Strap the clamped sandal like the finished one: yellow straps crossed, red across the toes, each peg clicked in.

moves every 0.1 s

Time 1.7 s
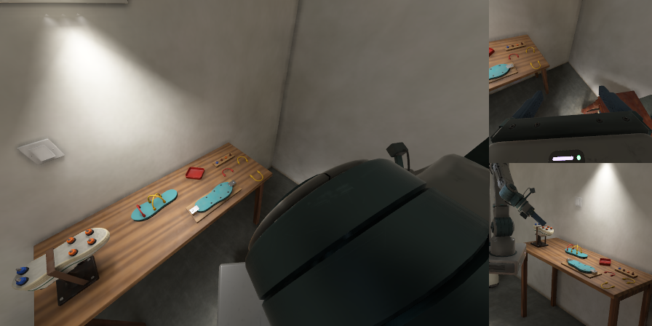C545 R587597337503563578595474517110e514524256

hold
hold
hold
R499500503499494495460
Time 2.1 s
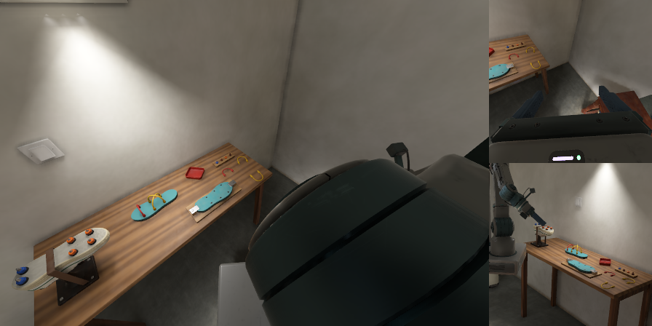C545 R587596337503563578595474517110e514524256

R496502507498487489460
R490508516496479482460
R485515524496474478460
R480523532496471476463
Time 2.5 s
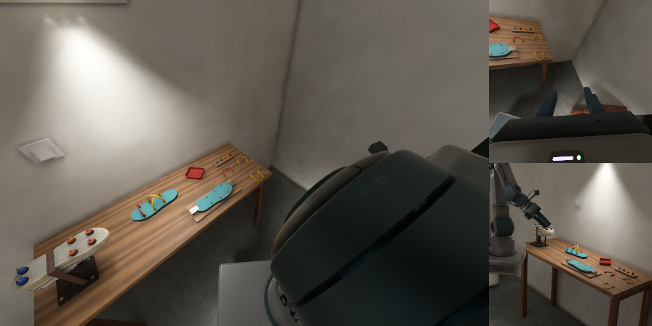C545 R584600343498566575580456541037e518523257

R477528536496470476500
R476531538497469477500
R475532539498469477500
R475534540499470478500
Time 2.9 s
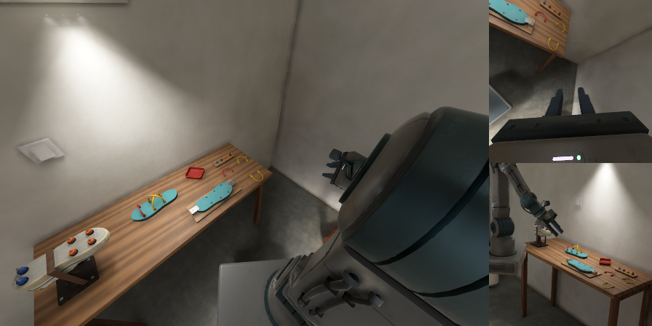C545 R574612358490572569537439570029e530521265

R474534541499470478500
R474535541500470479500
R474536541500470480500
R475536541500470481500
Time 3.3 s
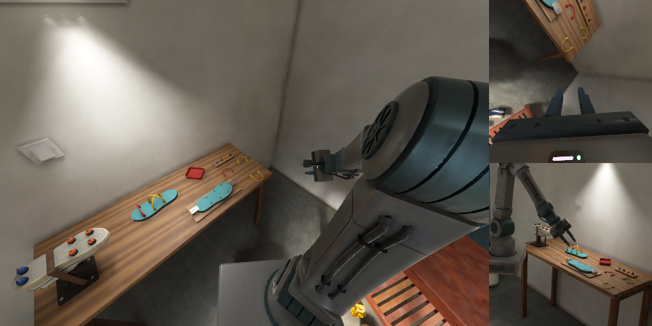C545 R564626375484576563487436575029e542523281

R475536541501470481500
R474537541502469482500
R474538540502469482500e525521550
R475538541502470483500
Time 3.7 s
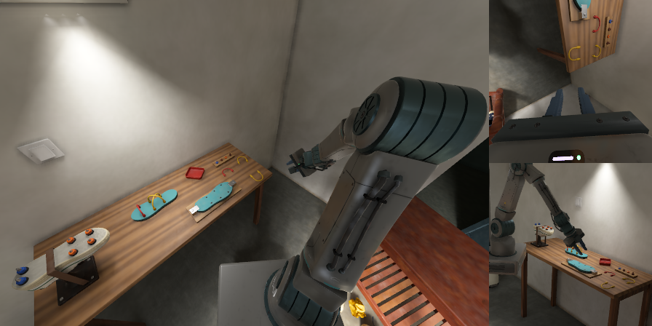C545 R553641392479581555441444559029e553530302

R475538541502470483500
R474538541503469484500
R475538541503469484500
R476539540503469484500
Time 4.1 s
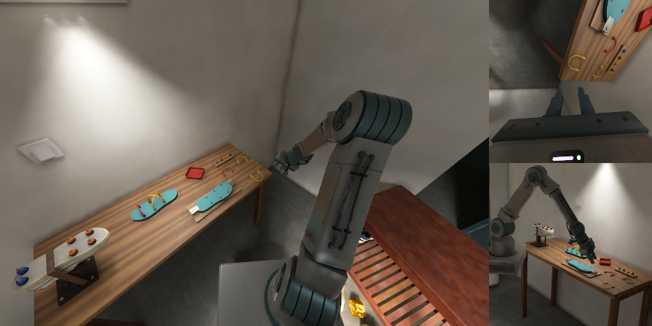C545 R543657409476584548412460525029e556542323

R476540539503469485500
R475541539504469485500
R477541538504469486500
R477541537504468486500
